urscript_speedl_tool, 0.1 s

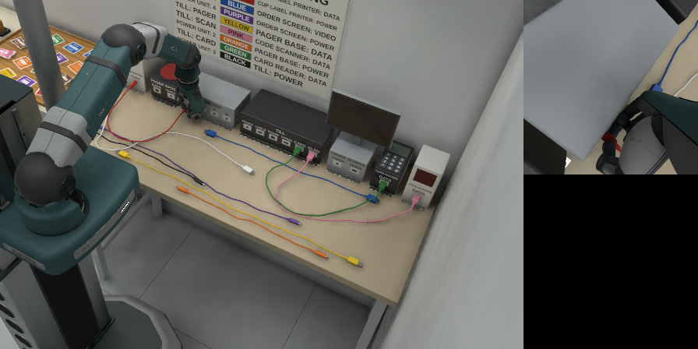R -178 1165 1319, -53 80 29, 69 60 -41, 0, tips 17 37 105, 19 57 108, 7 46 62. Base. Camera 2039, 5 74 67, 100 -6 0

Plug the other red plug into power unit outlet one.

speedl(in_tool([-0.004, -0.006, -0.003, 0.00, 0.00, 0.00]), a=5)
rq_move(255)
set_thumb([0.000, 0.000, 0.000])
set_index([0.000, 0.000, 0.000])
set_middle([0.000, 0.000, 0.000])
set_base([0.000, 0.000, 0.00])
